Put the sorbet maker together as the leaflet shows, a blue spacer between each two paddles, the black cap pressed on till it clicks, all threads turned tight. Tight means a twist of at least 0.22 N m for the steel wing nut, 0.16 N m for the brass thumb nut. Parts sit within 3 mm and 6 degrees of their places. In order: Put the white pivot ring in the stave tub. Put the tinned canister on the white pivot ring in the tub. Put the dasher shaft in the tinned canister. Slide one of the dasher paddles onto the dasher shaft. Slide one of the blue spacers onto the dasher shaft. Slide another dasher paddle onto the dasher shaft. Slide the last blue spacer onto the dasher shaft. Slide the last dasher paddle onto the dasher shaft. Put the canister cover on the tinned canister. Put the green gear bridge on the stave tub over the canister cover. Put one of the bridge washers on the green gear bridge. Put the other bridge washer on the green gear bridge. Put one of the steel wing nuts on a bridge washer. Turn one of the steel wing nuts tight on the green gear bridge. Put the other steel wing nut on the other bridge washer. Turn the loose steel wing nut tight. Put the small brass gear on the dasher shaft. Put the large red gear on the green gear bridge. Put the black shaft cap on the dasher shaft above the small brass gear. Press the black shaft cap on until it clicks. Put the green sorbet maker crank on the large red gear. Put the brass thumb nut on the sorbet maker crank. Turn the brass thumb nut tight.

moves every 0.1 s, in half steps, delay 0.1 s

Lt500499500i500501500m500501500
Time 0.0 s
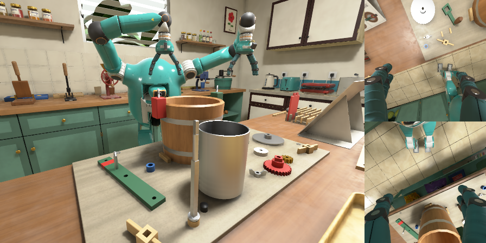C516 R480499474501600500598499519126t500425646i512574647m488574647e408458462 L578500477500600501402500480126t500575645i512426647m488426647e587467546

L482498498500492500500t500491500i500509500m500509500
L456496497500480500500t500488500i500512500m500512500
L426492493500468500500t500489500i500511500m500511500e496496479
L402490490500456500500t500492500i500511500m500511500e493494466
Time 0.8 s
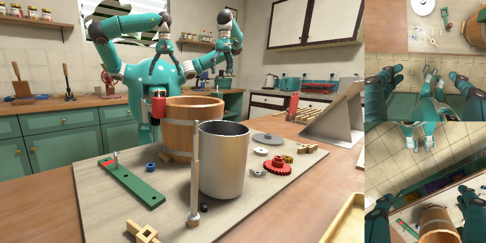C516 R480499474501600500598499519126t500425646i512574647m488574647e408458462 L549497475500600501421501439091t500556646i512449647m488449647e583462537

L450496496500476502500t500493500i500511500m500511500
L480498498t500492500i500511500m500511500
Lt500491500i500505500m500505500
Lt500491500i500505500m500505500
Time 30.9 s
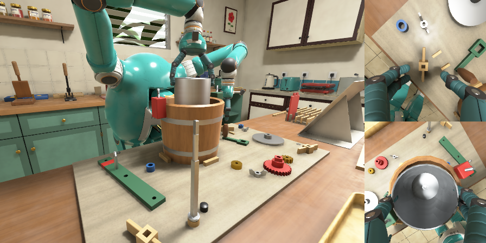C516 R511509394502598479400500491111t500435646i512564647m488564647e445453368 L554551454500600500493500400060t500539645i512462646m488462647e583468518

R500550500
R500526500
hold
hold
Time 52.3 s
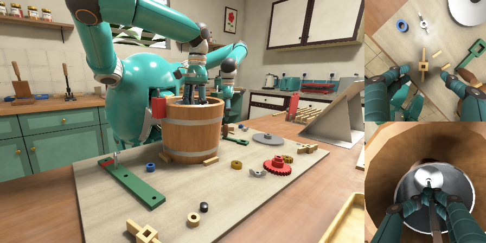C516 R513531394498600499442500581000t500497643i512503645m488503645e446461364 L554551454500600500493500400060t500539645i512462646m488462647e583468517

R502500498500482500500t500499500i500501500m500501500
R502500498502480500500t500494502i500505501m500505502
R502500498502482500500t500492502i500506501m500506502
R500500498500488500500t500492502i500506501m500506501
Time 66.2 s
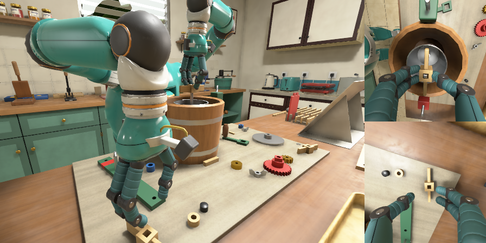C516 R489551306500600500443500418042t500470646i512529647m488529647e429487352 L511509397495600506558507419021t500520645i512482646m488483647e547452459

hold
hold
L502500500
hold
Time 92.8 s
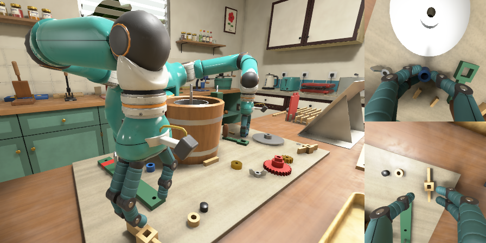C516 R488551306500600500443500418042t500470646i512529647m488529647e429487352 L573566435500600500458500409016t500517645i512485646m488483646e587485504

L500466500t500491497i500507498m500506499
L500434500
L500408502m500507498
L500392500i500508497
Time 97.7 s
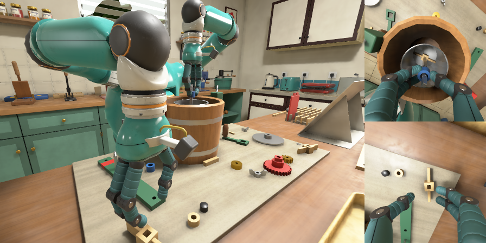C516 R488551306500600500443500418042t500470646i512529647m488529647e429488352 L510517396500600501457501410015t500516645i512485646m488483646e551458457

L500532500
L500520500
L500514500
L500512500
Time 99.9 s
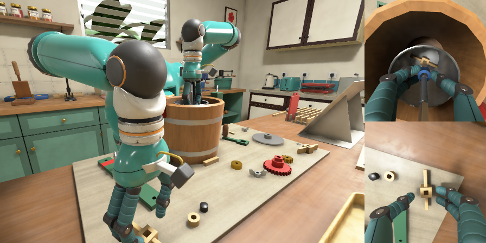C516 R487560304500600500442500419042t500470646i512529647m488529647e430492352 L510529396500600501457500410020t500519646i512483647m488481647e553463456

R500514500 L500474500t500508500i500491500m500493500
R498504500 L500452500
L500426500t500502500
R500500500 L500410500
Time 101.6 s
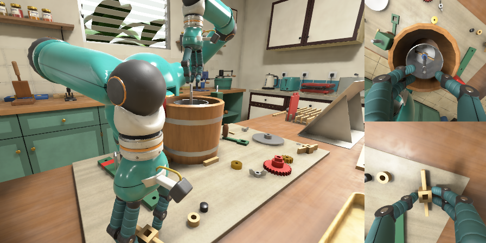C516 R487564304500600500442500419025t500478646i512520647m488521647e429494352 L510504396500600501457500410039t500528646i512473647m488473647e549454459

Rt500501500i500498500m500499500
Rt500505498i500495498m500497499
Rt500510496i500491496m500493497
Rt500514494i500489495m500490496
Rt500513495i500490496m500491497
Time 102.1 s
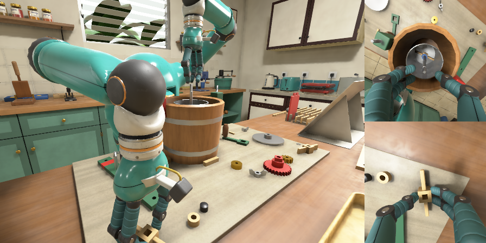C516 R487564304500600500442500419022t500480646i512518647m488519647e429494352 L510504396500600501457500410039t500528646i512473647m488473647e549454459

R500494500t500513495i500489496m500491497 L504500503
R500464500502502502500 L524500523e522492525
R500430502 L548498544e543488548
R502402511500504500500 L570496565
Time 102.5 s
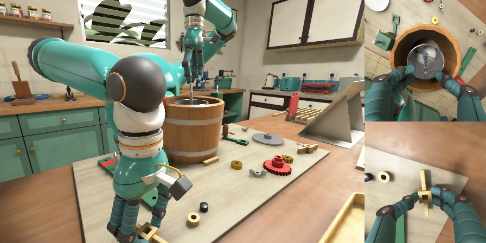C516 R487561304500600500441500419021t500480645i512518646m488519646e430493352 L512505398500600501457501410039t500528646i512473647m488473647e551454461

R504388521500506500500 L583498576
R506390540500508500500 L586498581
R510398559500508500500 L586498581
R511414578500510502500 L586498581
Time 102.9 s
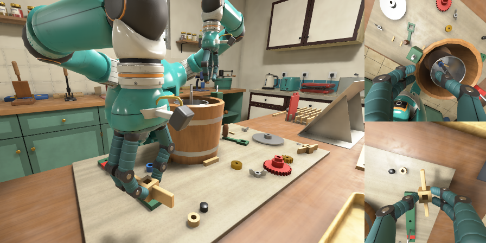C516 R488539309500600500438500422021t500480645i512518646m488519646e427483353 L528504413500600500457500410039t500528646i512473647m488473647e565454477

R514426593500512502500e479458512 L586498581e544510597
R516438601502512500500e484462511 L586498581e535510599
R517444606502510500500e490468510 L586496581500498498500
R517446606502510502500 L586498581
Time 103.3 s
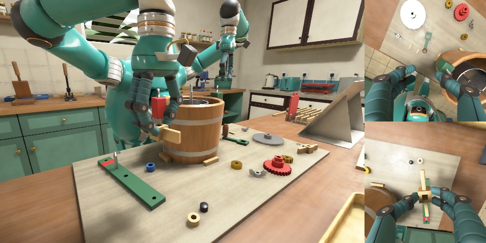C516 R491522328500600499432500427021t500480645i512518646m488519646e422474355 L547504431499600500457500410039t500528646i512473647m488473647e576456499

R517446606502512500500 L586498581
R517446608500512500500 L588498581
R519446608500510500500 L584498578
R519446606502510502500 L572500568
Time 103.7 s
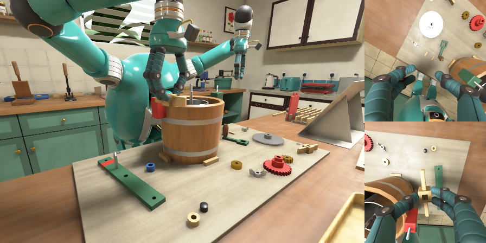C516 R495510351500600499426500433021t500480645i512518646m488519646e422468358 L566503448500600500458500409039t500528646i512473647m488473647e580462519

R518446604502512502500e531462518 L557498552500500498500
R518446604502512500500e532456523 L533498529
R517448606500512500500e538456526
R519456608500512500500e541458529
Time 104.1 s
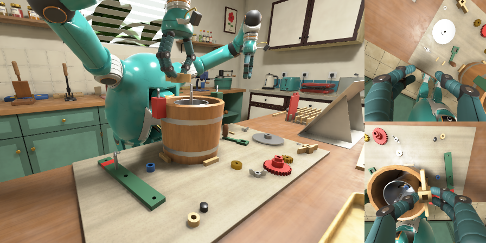C516 R499498374500600500421500439021t500480645i512518646m488519646e428460361 L578503460500600500458500409039t500528646i512473647m488473647e580466531

R519470606500512500500
R514504582500508500500 L500500500
R508536551502506500500
R502532521
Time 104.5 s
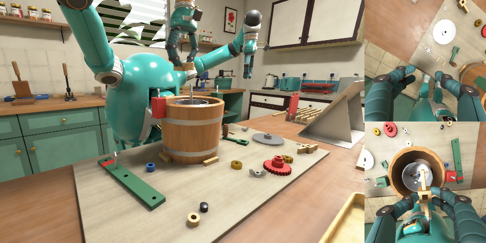C516 R503492396500600499416499445021t500480645i512518646m488519646e437452367 L578503460500600500458500409039t500528646i512473647m488473647e580466531

R501512504
hold
hold
hold
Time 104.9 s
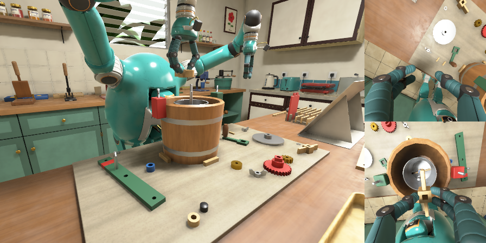C516 R504497399500600500416500446021t500480645i512518646m488519646e438453367 L578503460500600500458500409039t500528646i512473647m488473647e580466531

hold
R511504494500498500500
R523508488
R529510488500498500500
R527510489500498500500
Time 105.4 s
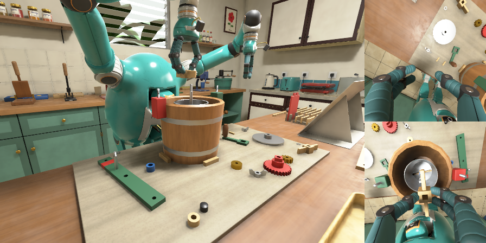C516 R506497398500600500416500446021t500480645i512518646m488519646e440454366 L578503460500600500458500409039t500528646i512473647m488473647e580466531

R520506492500498500500
R511504496500498500500
R504506499
R500510500
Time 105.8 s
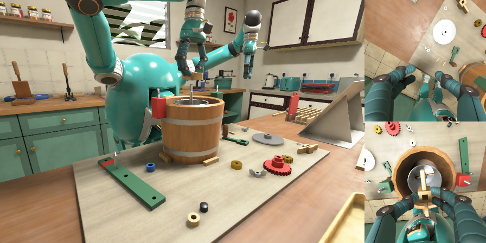C516 R510499396499600500417500445021t500480645i512518646m488519646e443455367 L578503460500600500458500409039t500528646i512473647m488473647e580466531

R500512500
R500512498
R500510500
R498510500
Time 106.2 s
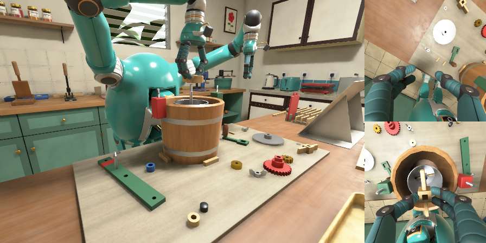C516 R511501396499600500417500444021t500480645i512518646m488519646e443456366 L578503460500600500458500409039t500528646i512473647m488473647e580466531

hold
R500502500
hold
hold
R500512500
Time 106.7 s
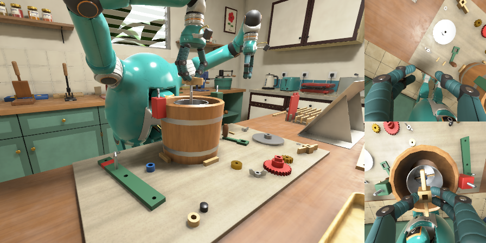C516 R510503396500600500417500444021t500480645i512518646m488519646e443457366 L578503460500600500458500409039t500528646i512473647m488473647e580466531

R500524500
R500524500e498504498
R500516500e498500500
R500512500
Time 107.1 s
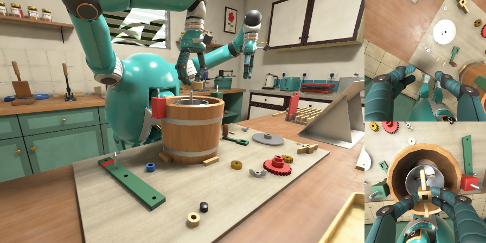C516 R510506396499600500417500444021t500480645i512518646m488519646e443458365 L578503460500600500458500409039t500528646i512473647m488473647e580466531

R500512500
R500508500
hold
hold
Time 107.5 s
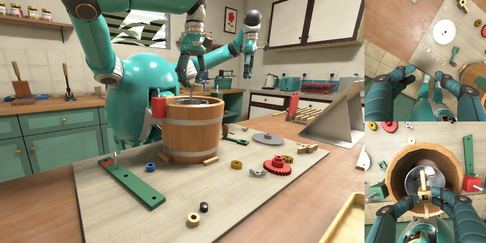C516 R510508396500600500417500445020t500480645i512518646m488519646e443458365 L578503460500600500458500409039t500528646i512473647m488473647e580466531

R496506497508500491500
R495506497513500484500
R497506495515500497500
R503506495513498515500i500490497
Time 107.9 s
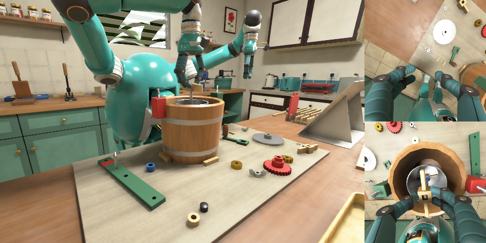C516 R510508396506600506417509445020t500480645i512517646m488519646e439460363 L578503460500600500458500409039t500528646i512473647m488473647e580466531

R510506500501498525500
R509504504489500524500
R503504507479500514500
R499504506475498501500
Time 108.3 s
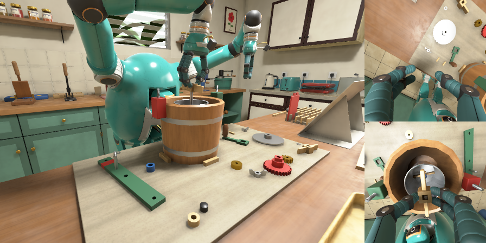C516 R511508396491599504417495445021t500480645i512518646m488519646e446460365 L578503460500600500458500409039t500528646i512473647m488473647e580466531

R495500505478498489500
R493500505486498479500e469484500
R492500500499500475500 Le497494504
R493500496513500478500
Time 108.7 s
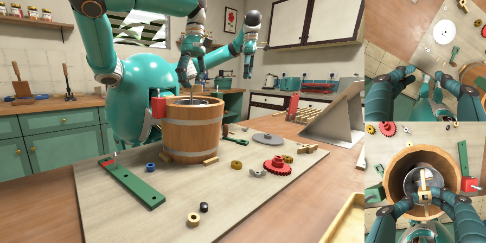C516 R510509397501600491417496444021t500480645i512518646m488519646e446456367 L578503460500600500458500409039t500528646i512473647m488473647e580466531

R497500493521500488500
R499502494523498498500
R505500497510500510500
R506498501496500518500
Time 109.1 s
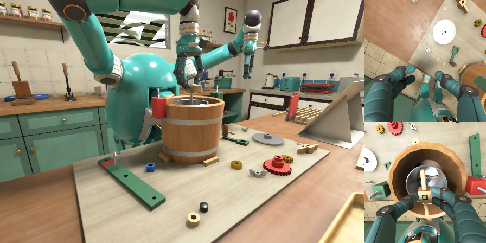C516 R510509396507600504417509445021t500480645i512518646m488519646e438459363 L578503460500600500458500409039t500528646i512473647m488473647e580465531

R505498505491500513500
R502500502495500505500
hold
hold
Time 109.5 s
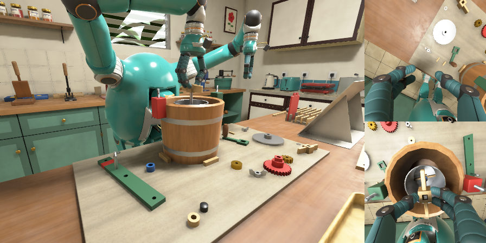C516 R510509396499600500417500445021t500480645i512518646m488519646e443458365 L578503460500600500458500409039t500528646i512473647m488473647e580465531

hold
R502502500
R500506500
hold
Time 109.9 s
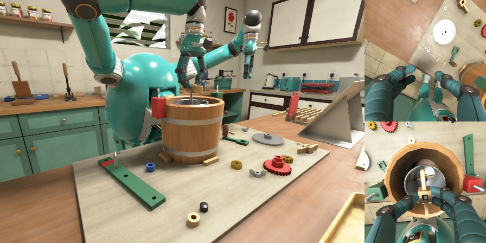C516 R510509396500600500417500444021t500480645i512518647m488519646e443458365 L578503460500600500458500409039t500528646i512473647m488473647e580465531

hold
hold
R500516500
R500534500
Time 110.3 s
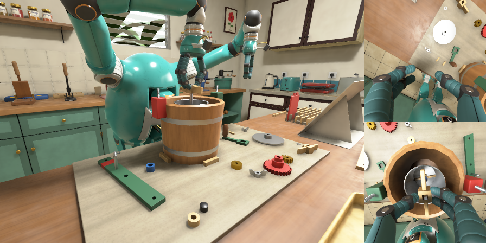C516 R510510396500600500417500444021t500480645i512518646m488519646e443459364 L578503460500600500458500409039t500528646i512473647m488473647e580465531

R500542498
R500538500
R498528500
R500518500
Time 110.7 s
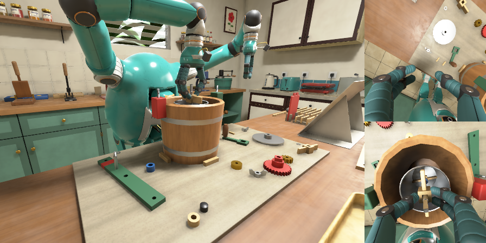C516 R510518396499600500417500444021t500480645i512518647m488519646e444462363 L578503460500600500458500409039t500528646i512473647m488473647e580465531

R500514500
R500512500
R500506500
hold
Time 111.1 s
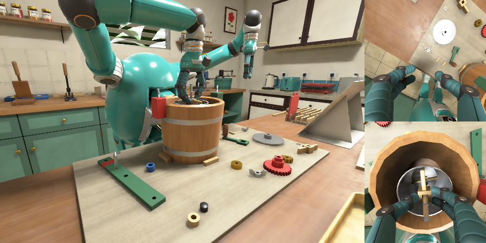C516 R510521396499600500417500445021t500480645i512518647m488519646e444463362 L578503460500600500458500409039t500528646i512473647m488473647e580465531

hold
R500518500500502500500
R500534500500504500500
R500536500
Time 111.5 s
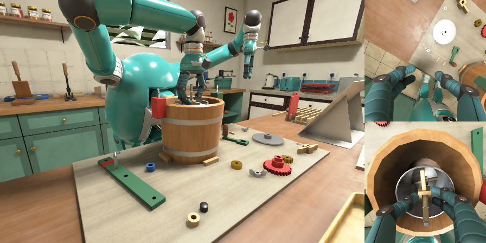C516 R510523396499600500416500445021t500480645i512518647m488519646e444464362 L578503460500600500458500409039t500528646i512473647m488473647e580465531

R500526500e500504498
R500512500
R500502500
hold
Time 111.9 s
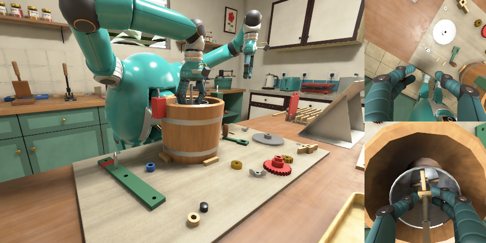C516 R510528396499600500416500446021t500480645i512518647m488519646e444466361 L578503460500600500458500409039t500528646i512473647m488473647e580465531

hold
Rt500507498i500495499m500495499
R500498500t500499500i500499500m500499500
R500496500t500498500i500501500m500501500
R500496500t500497500i500503500m500503500
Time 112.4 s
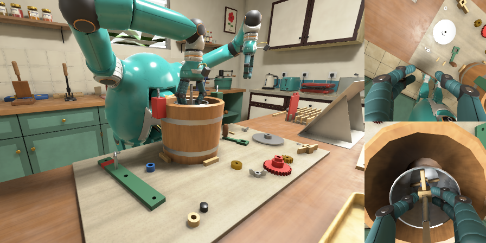C516 R510528396499600500416500446023t500479645i512518647m488519646e444466361 L578503460500600500458500409039t500528646i512473647m488473647e580465531

R500496500t500497500i500504500m500504500
R500492500t500493500i500509500m500508500
R500470500
R500440500
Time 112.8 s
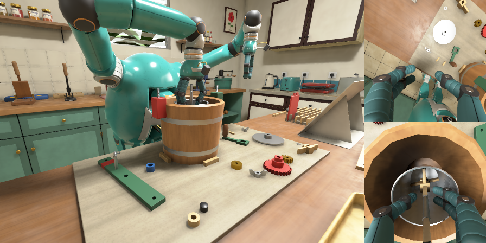C516 R510526396499600500416500446034t500473645i512525647m488525646e444465361 L578503460500600500458500409039t500528646i512473647m488473647e580465531

R502410500t500498500
R502392500m500501500
R500394500e497456524
R498412500e498462522
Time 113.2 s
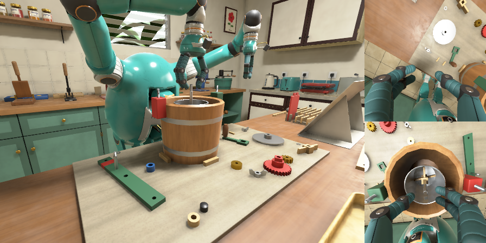C516 R510506396500600501416500446040t500470645i512528647m488528646e443459364 L578503460500600500458500409039t500528646i512473647m488473647e580465531

R492444490500506500500
R482476478502514500500
R459502453504530499500
R437516430507544497500
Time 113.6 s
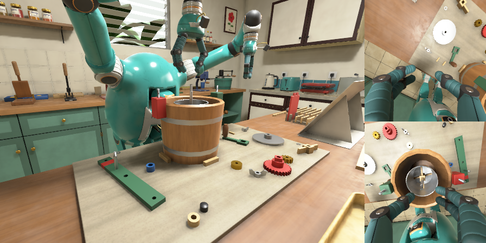C516 R507496393500600502412501452041t500470645i512528647m488528646e440454367 L578503460500600500458500409039t500528646i512473647m488473647e580465531

R425526417509550498500
R423534417508552500500e398532481
R428546422510552500500e404534489
R433558427510552502500e412538492
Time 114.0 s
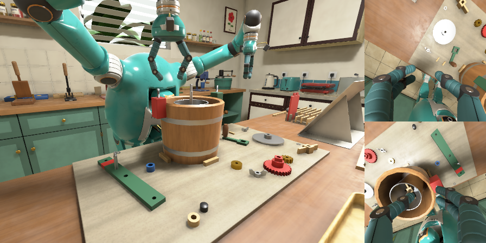C516 R491502375503600507401504489041t500470645i512528647m488528646e420460361 L578503460500600500458500409039t500528646i512473647m488473647e580465531

R445578440508546502500e429538496
R459596453508540502500
R475610472506534501500
R488614487504526503500
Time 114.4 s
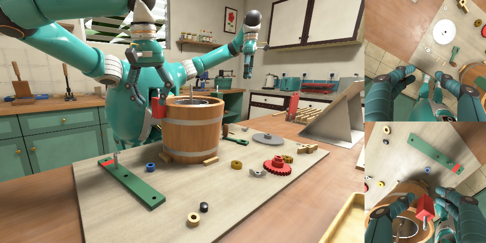C516 R480520363506599513403503522041t500470645i512528647m488529646e404469360 L578503460500600500458500409039t500528646i512473647m488473647e580465531

R495618497504522503500
R498614500504518501500e502524492
R500602500504516501500
R500578500502512500500
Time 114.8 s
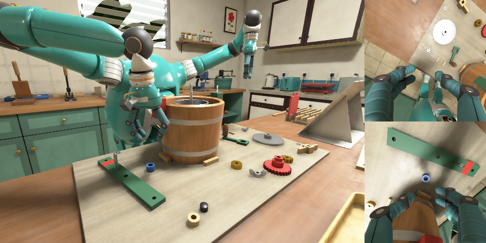C516 R479546362506599515407500537041t500470645i512528647m488529646e402475358 L578503460500600500458500409039t500528646i512473647m488473647e580465531

R500544500
hold
R500500500
R500498500500502500500
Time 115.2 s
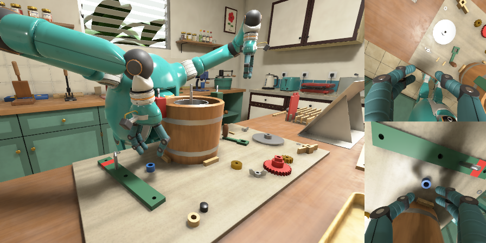C516 R479554362507599516409500541041t500470645i512528647m488529646e403478357 L578503460500600500458500409039t500528646i512473647m488473647e580466531

R500500500
hold
hold
R497520495
R493542493
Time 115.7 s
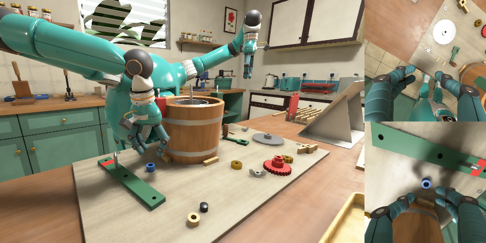C516 R479554362507599516409500542041t500470645i512528647m488529646e403478357 L578503460500600500458500409039t500528646i512473647m488473647e580466531

R495550497
R498544500
R500536502
R501528504
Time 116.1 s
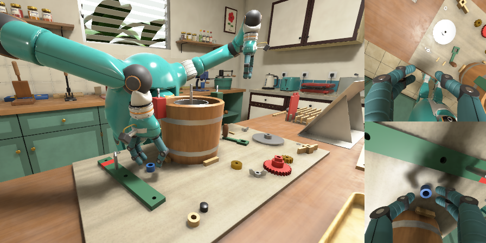C516 R478563361507599516409499541041t500470645i512528647m488529646e404481356 L578503460500600500458500409039t500528646i512473647m488473647e580466531

R502514502
hold
R500504500i500501500
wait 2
R498500502t500504500i500496500m500496500
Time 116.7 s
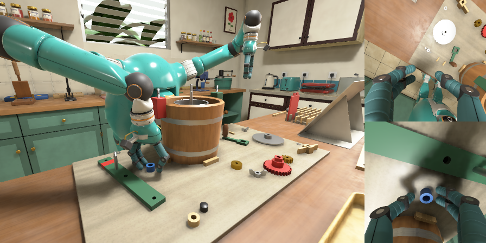C516 R479567361506599516409499541041t500470645i512529646m488529646e405482355 L578503460500600500458500409039t500528646i512473647m488473647e580466531

R498496502t500505500m500495500
Rt500505500i500496500
Rt500505500i500496500m500495500
Rt500505500i500496500m500495500
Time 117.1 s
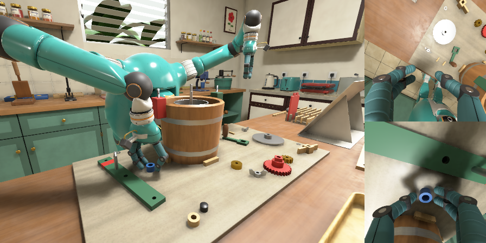C516 R478566362507599516409500541032t500475645i512525646m488524646e404482356 L578503460500600500458500409039t500528646i512473647m488473647e580466531

Rt500505500i500496500m500495500
Rt500505500i500496500m500495500
Rt500505500i500496500m500495500
Rt500505500i500496500m500495500
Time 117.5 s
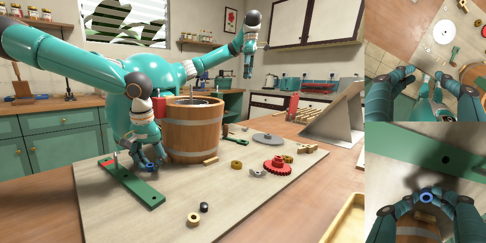C516 R478566362507599516409500541021t500481646i512520646m488519647e404482356 L578503460500600500458500409039t500528646i512473647m488473647e580466531

Rt500499500i500496500m500501500
Ri500496500
Ri500499500m500500499
Rt500508498i500498500m500494499
